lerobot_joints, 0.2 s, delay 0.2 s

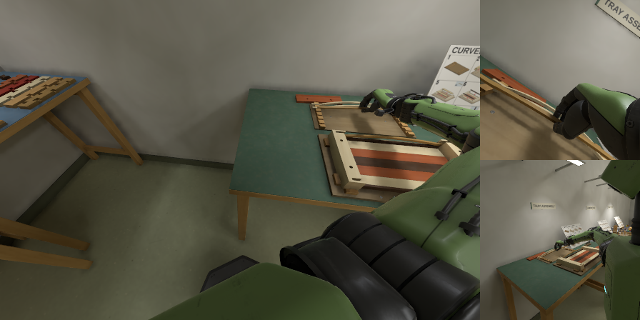R joints -27 93 55 9 107, 475 -770 60, 45 -22 -87, 76 -42 50, 3, tips 15 38 124, 24 56 125, 6 56 125, -10 38 59. Torso joints 579. Base. Head -23 52. Camera 120 -30 467, 57 -24 -78, -39 -92 0
{"j1.pos": -27.4, "j2.pos": 93.4, "j3.pos": 54.9, "j4.pos": 9.3, "j5.pos": 106.9, "grip.pos": 3, "thumb_x.pos": 14.9, "thumb_y.pos": 37.9, "thumb_z.pos": 123.7, "index_x.pos": 24.0, "index_y.pos": 56.3, "index_z.pos": 125.0, "middle_x.pos": 5.9, "middle_y.pos": 56.1, "middle_z.pos": 124.7, "ring_x.pos": -9.8, "ring_y.pos": 38.1, "ring_z.pos": 59.0, "t1.pos": 578.6, "forward.pos": 0.0, "left.pos": 0.0, "turn_left.pos": 0.0, "pan.pos": -22.9, "tilt.pos": 51.5}

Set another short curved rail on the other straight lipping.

{"j1.pos": -27.3, "j2.pos": 93.4, "j3.pos": 54.8, "j4.pos": 9.6, "j5.pos": 106.8, "grip.pos": 0, "thumb_x.pos": 16.0, "thumb_y.pos": 49.9, "thumb_z.pos": 119.5, "index_x.pos": 22.6, "index_y.pos": 49.5, "index_z.pos": 122.6, "middle_x.pos": 6.1, "middle_y.pos": 49.6, "middle_z.pos": 122.0, "ring_x.pos": -9.9, "ring_y.pos": 38.0, "ring_z.pos": 59.1, "t1.pos": 626.9, "forward.pos": 0.0, "left.pos": 0.0, "turn_left.pos": 0.0, "pan.pos": -22.9, "tilt.pos": 51.5}
